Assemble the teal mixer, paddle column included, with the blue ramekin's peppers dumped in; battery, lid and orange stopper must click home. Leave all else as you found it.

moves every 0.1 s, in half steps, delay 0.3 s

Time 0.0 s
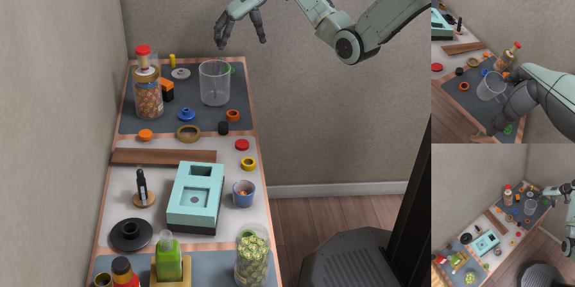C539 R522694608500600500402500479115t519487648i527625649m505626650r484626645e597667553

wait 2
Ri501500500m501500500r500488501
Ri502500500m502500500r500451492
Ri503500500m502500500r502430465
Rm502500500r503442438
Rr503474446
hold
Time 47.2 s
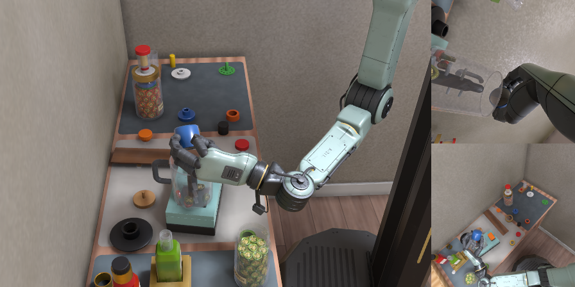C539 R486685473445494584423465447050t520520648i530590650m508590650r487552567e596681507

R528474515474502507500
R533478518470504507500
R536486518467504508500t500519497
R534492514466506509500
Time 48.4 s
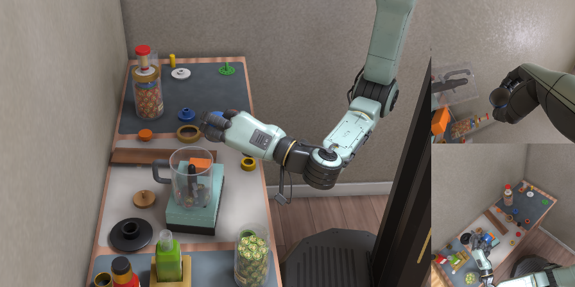C539 R503681480450537579428433486050t519520648i530590650m508590650r487552567e602682514

R518524504469510509500
R514526504468510510500
R511528502466510509500
R509530501466510509500
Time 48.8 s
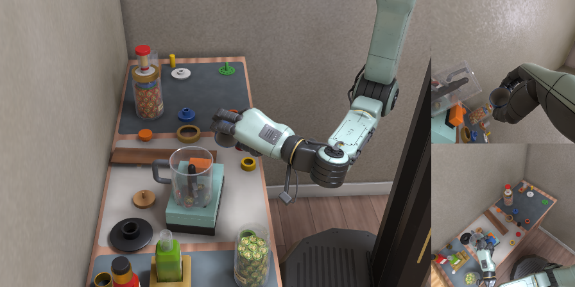C539 R509686481453553571433427510050t519520648i530590650m508590650r487552567e602682515

R509530501468510510500
R508532503468510510500
R510532504466510509500
R510530504466510509500
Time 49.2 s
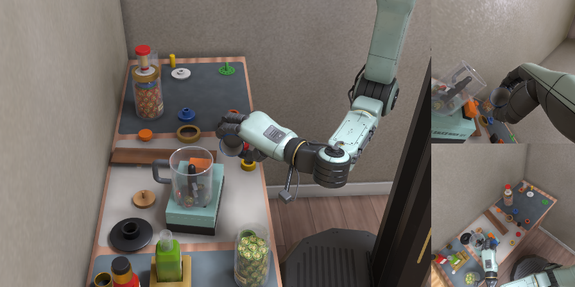C539 R511693482453566559440427534050t519520648i530590650m508590650r487552567e602682515

R510530504468510510500
R510530504468508510500
R510530504466508509500
R508530505465510511500
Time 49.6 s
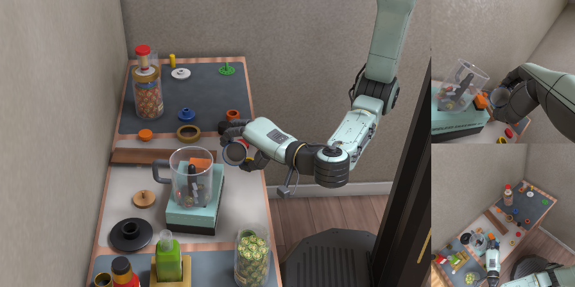C539 R513701482451575544449435556050t519520648i530590650m508590650r487552567e603682517

R510530506467510512500
R513530506468508510500
R513530506468508510500
R510532506468508510500
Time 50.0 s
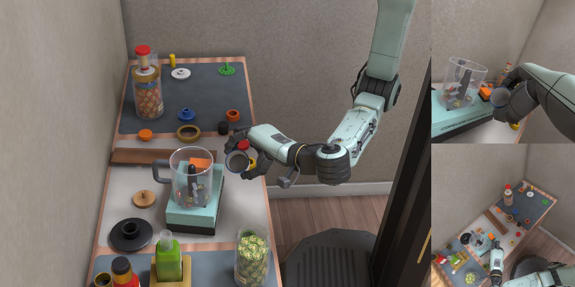C539 R515708482447580527459448575050t519520648i530590650m508590650r487552567e605682520

R510532506466508509500
R512534507465508511500
R512536507467508512500
R510542506468508510500
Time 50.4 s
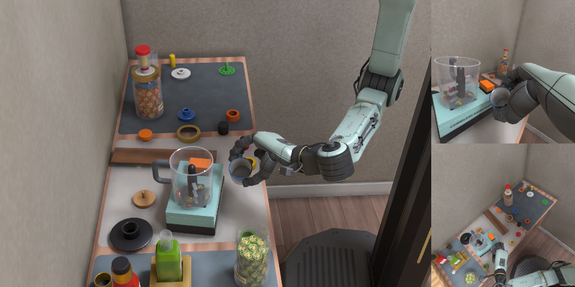C539 R517715482441580510468465588050t519520648i530590650m508590650r487552567e608681525

R508548505470508510500
R506550506477506507500
R502546504483502504500
R502536501489500503500
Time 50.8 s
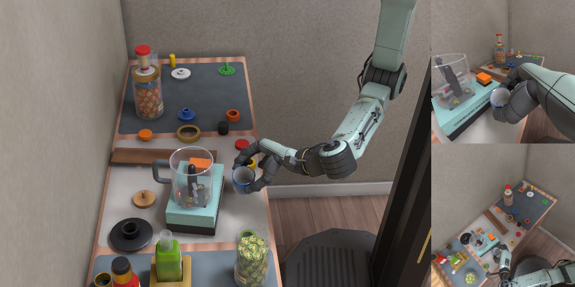C539 R519723483434575493475487596050t519520648i530590650m508590650r487552567e612680531

R502528501
R502516501
hold
hold
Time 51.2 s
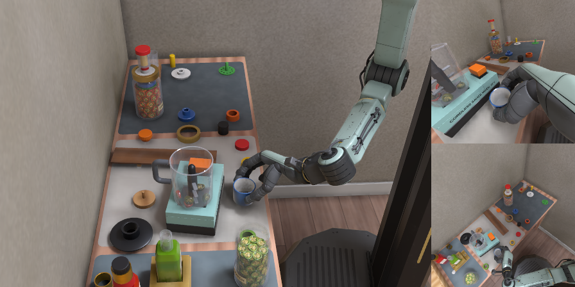C539 R520733483431571485478500598050t519520648i530590650m508590650r487552567e614679534

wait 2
Rt501510499i500495499m500495499
R500500500t499500500i500499500m500499500
Rt500499500i500501500m500501500
R498498499
R498496499t500500499i500501500m500501500
R500494500t500499500i500501500m500501500
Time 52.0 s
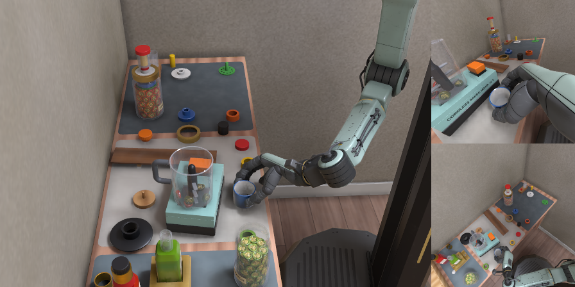C539 R520735483431571485478500598053t519518649i531590650m508591650r487552567e614679534

R500482500t500496500i500506500m500506500r500500501
R500468500t500493501i500509500m500509500r500498505
R497448501502498497500t500492501i500509500m500509500r500499506
R492428497505496496500t500496500r500499506
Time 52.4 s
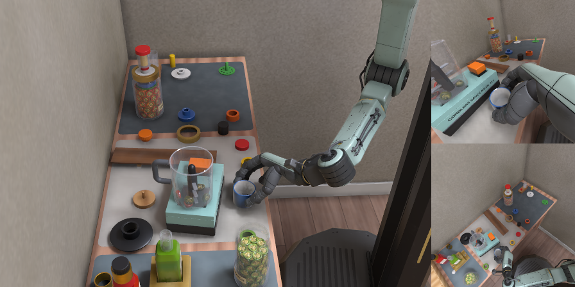C539 R520734483431571485478500598056t519517648i531592650m508592650r487552567e614679534

R483414494510492492500r500499506
R472406488512488489500r500498505
R464404482514488490500r500498504
R459406479514488490500
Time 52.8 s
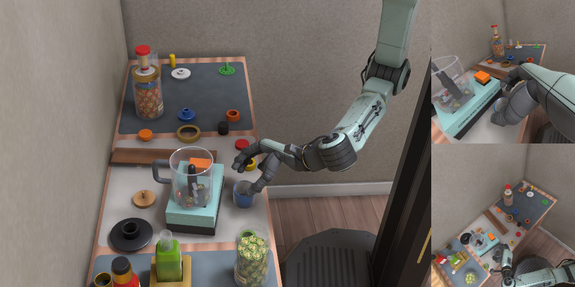C539 R519721483434573485476498597073t519510649i531602650m508602650r487550574e615679535

R452412475515488488500
R447418472515488488500r500500501
R438428464515486488500
R429440456515486488500
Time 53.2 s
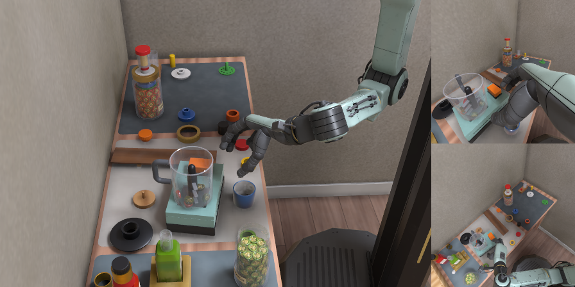C539 R511700479443581486466492594073t519510649i531602650m508602650r487548579e611681526

R420460450513486487500
R415478447512484484500
R412494448512484484500
R412506448511484486500
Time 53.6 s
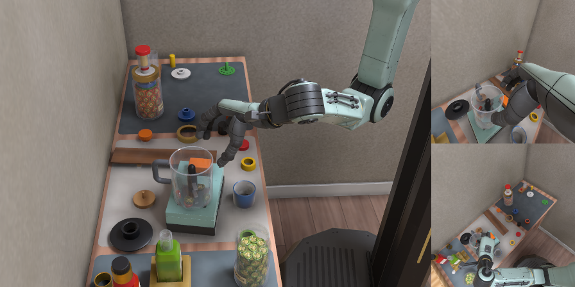C539 R497686471452587490455486588073t519510649i531602650m508602650r487548580e596682509

R415522452511484486500
R417538455510484485500
R423556464508486484500
R430568473508486484500
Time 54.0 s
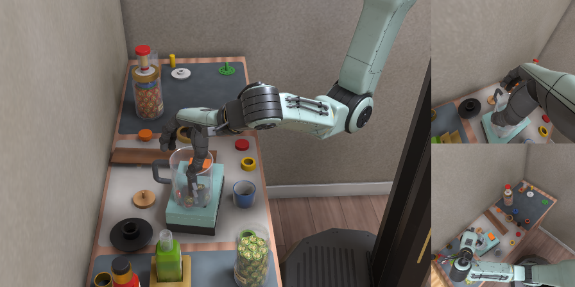C539 R478686459465593494443484581073t519510649i531602650m508602650r487548580e579677494

R434578485505486484500
R439584492505488484500
R447588502505488484500
R453588508502488485500
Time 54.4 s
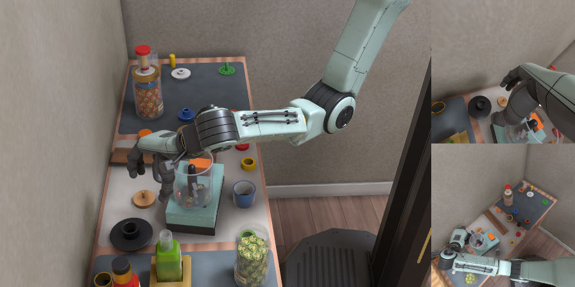C539 R462698452478598498433487573073t519510649i531602650m508602650r487548580e565670486

R460582511501488487500
R472570511503488488500
R484552507503490492500
R492536505502494497500
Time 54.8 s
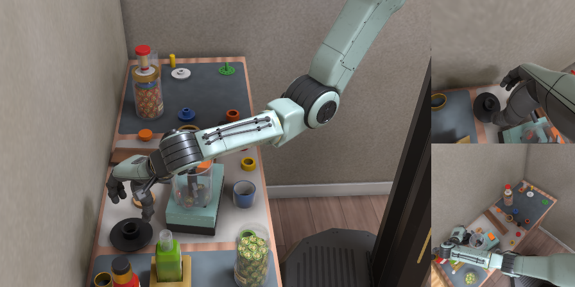C539 R451716453491600500425493566073t519510649i531602650m508602650r487548580e555664483

R499518502501498498500
R502506501
hold
hold
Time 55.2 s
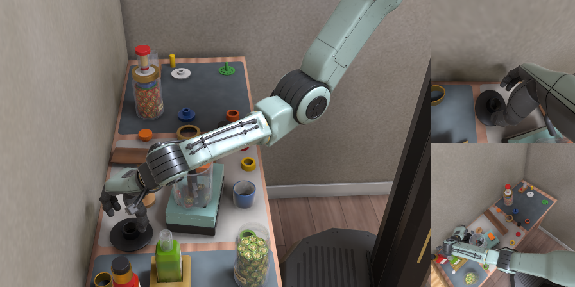C539 R447726454497600502421496561073t519510649i531602650m508602650r487548580e549661482

hold
R501512498t501504500i500497500m500496500
R501522498t501505500i500496500m500495500
R503530499t500505500i500496500m500495500
R503534499t500504500i500496500m500494500
R503530499t500504500i500495500m500494500
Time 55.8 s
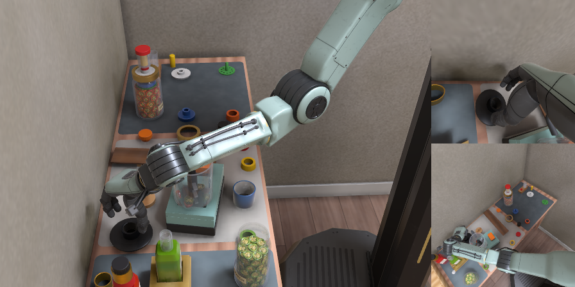C539 R447727454497600502421497561071t519511649i531601650m508602650r487548580e549660482

R500520500t500504500i500495500m500494500
R500510500t500504500i500495500m500494500
Rt500504500i500494500m500494500
Rt500504500i500494500m500494500
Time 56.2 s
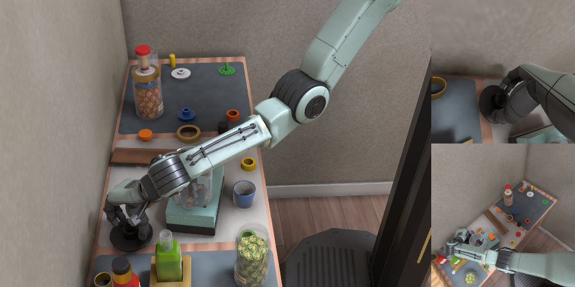C539 R448734454497600502421497561059t520517649i531596650m508594650r487548580e548660482

Rt500504500i500494500m500494500
Rt500504500i500494500m500494500
Rt500504500i500494500m500494500
Rt500504500i500494500m500494500
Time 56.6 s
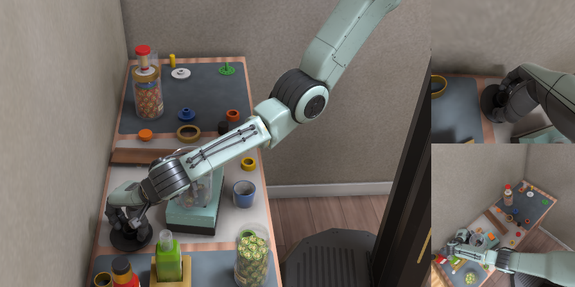C539 R448736454497600502421497561047t520522649i531588650m508586650r487548580e548659481

Rt500499500i500494500m500499499
Ri500493500
Rt500510499i499496499m500494498r500500499
R500498500t502526495i499491497m499487496r500500497
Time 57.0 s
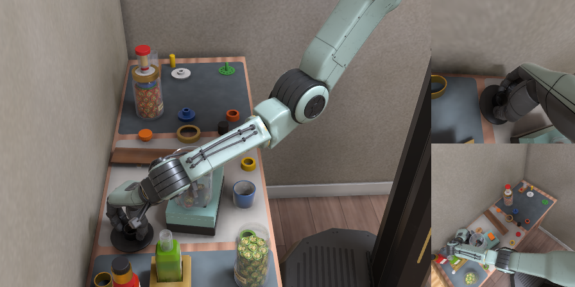C539 R448736454497600502421497561037t520525649i531581650m508581651r487548580e548659481

R500486500t502525495i499492497m499489497r500500496
R500470500500498500500t502526494i499490497m500488496r500500496
R501448498500496500500t502529492i498487496m500486495r500500496
R504430498500494500500t503532490i498485495m500484493r500500497
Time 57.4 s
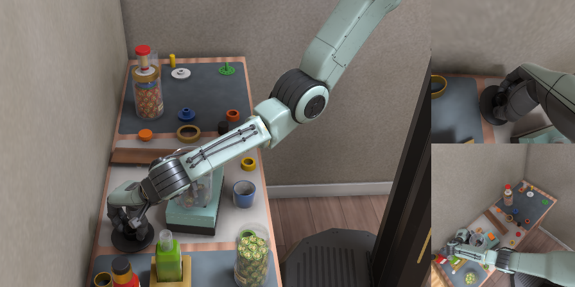C539 R448736454497600502421497561034t520525649i531578650m508579650r487548579e548659481

R507414497500492500500t503536488i497483494m499482492r500501497
R512404496500490500500t504539486i497481493m499480491r500501497
R518402494501490498500t504541485i497480493m499479491r500501497
R522402495501490498500r500501497
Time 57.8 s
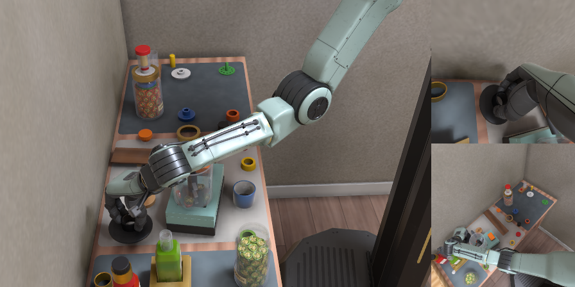C539 R448725454497600502419496559033t520527649i531578650m508579650r487548573e550662483

R525404497499490497500r500501497
R532406501499490497500
R540410511501488498500r500502499
R548418521501488498500
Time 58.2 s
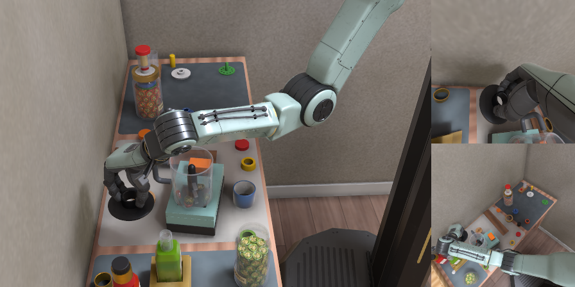C539 R452704452497600502415496553032t520527649i532578650m509579650r487550570e553664484

R562436534501488498500
R572456543501488498500
R579474551501488498500
R580490553501488498500
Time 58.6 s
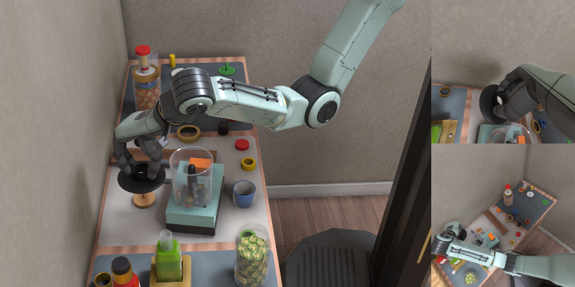C539 R461684454497600501411497545032t520527649i532578650m509579650r487552568e556666486

R570510546501490498500
R555524537500490500500
R533528523500492500500
R516524512501496498500
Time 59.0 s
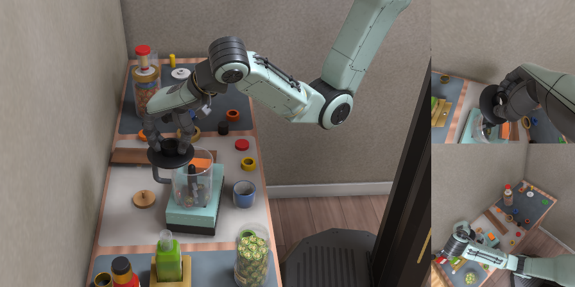C539 R477677465497600501407497536032t520527649i532578650m509579650r487552568e567673493

R506514506
R502504501
hold
hold
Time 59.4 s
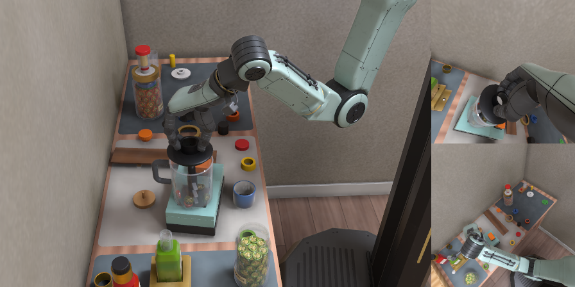C539 R486682470496600501405496531032t520527649i532578650m509579650r487552568e577678500

hold
R500512500501498498500
R499524502504498498500
R499528502
R500528500
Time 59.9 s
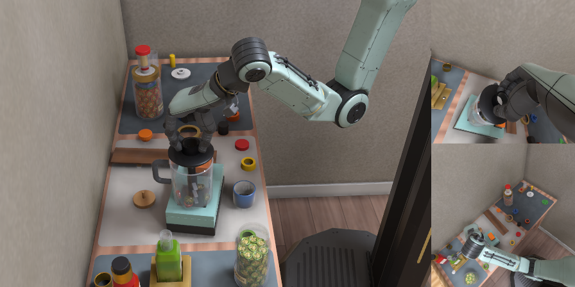C539 R486683471497600501405497531032t520527649i532578650m509579650r487552568e577678500

R500532500
R500534500t505541485m498478490
R502544501
R499554502t504541485m498480491
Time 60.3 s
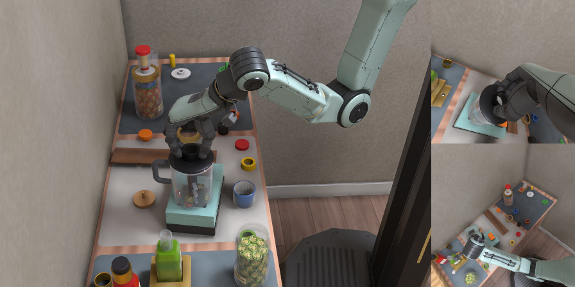C539 R486689471498600503405497530032t520527649i532578650m509579650r487552568e579678502

R499556502
hold
hold
hold
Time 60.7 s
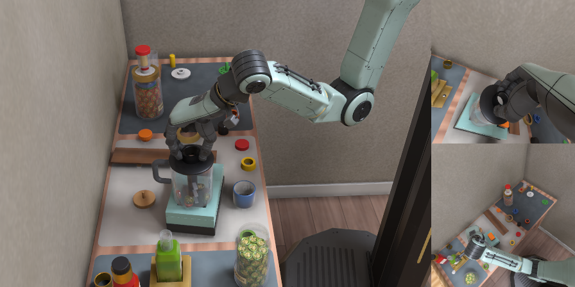C539 R486690471496600501405496530032t519527648i532577650m508578649r487552568e580678502

hold
R501532503t502522495i498490497m500490497
R501512503t499500500i500499500m500499500
R502504501t500499500i500501500m499500500
R503500502m500501500
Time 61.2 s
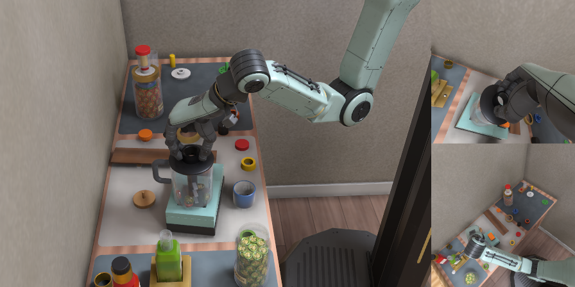C539 R486690470497600500405497530032t519527648i532577649m507578648r487552568e580678502

R503498502t500501500i500501500m500501500
R502496501t500500499i500501500m500501500
R500484500t500497500i500505500m500505500r500500501
R500468504t500494500i499512500m501511500r500498505
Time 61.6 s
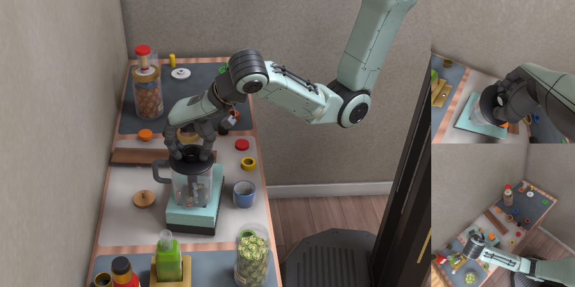C539 R486689471498600502405498530036t519523648i532579650m507579649r487552568e579679502

R496454518t500492501i499515500m501513501r500499506
R491452537t500492501i499513500m501512501r500499506
R481474564t500492500i500510500m500510500r500499506
R471504584498498499500t500495500i500506500r500498505
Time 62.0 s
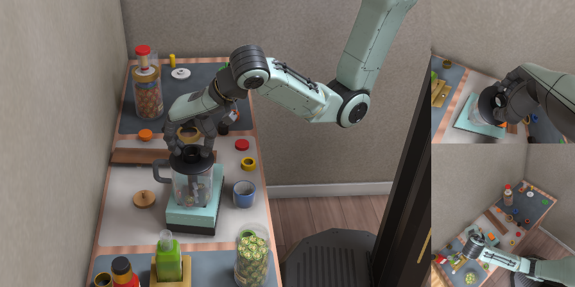C539 R486686471498600503405497530045t519521648i532585650m507585649r487551569e578678501

R466528589t500498500r500498504
R463542585m500501500
R462550580
R461552577
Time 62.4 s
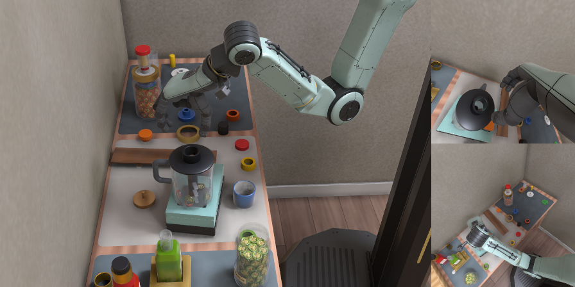C539 R482680484498600502405498530069t519511648i531600650m508599650r487549578e575678504

R460552576
R460552576501502503500
R460554576
R460554576
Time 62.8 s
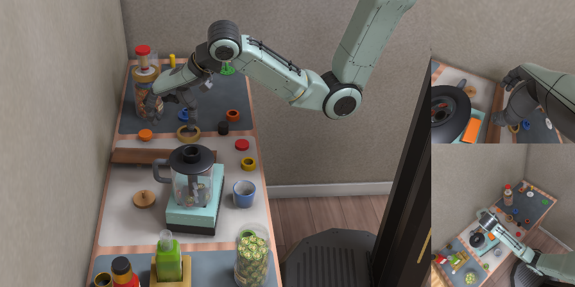C539 R473690502499600501404499529070t519511648i531601650m508600649r487548580e576678510

R460554576
R460554576
R459554573
R459554573501502503500
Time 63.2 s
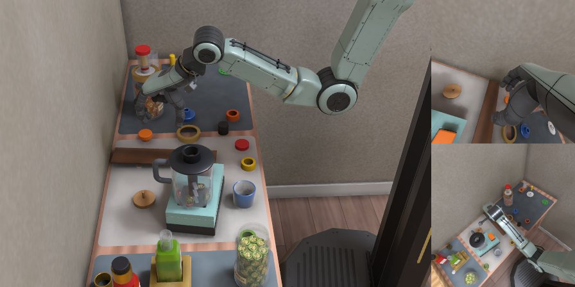C539 R464702519499600501405498530070t519511648i531601650m508600649r487548580e575678515

R459556573
R461558570501500503500
R468556558
R475552543
